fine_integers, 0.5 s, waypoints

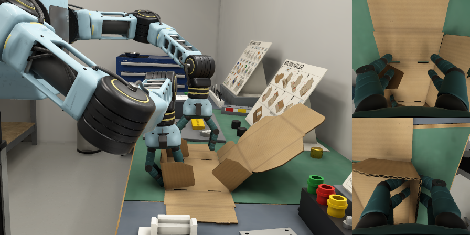R 371 -79 16, 8 -1 -100, -100 4 -8, 0, tips 19 -6 129, 19 6 130, -19 5 130, -19 -7 128. L 469 108 44, 0 -7 -100, 100 -7 0, 75, tips 19 46 132, 19 -45 131, -19 -46 131, -19 45 131. Base. Camera 313 -927 357, 9 97 -22, 100 -8 4
37097,-7932,1553,-21447,22241,-870,0,1882,-599,12927,1857,615,13011,-1857,480,12976,-1857,-735,12759,46883,10795,4424,22672,21042,-774,7538,1879,4611,13156,1857,-4546,13144,-1857,-4565,13064,-1857,4540,13116,0,0,0

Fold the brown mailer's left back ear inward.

37103,-7903,1446,-21431,22250,-828,0,1878,1956,11275,1857,-3122,9801,-1857,-3145,9931,-1857,2367,10457,53936,18042,6105,22757,21285,-485,10003,1880,5845,13165,1857,-5782,13158,-1857,-5827,13115,-1857,5774,13130,3,0,0
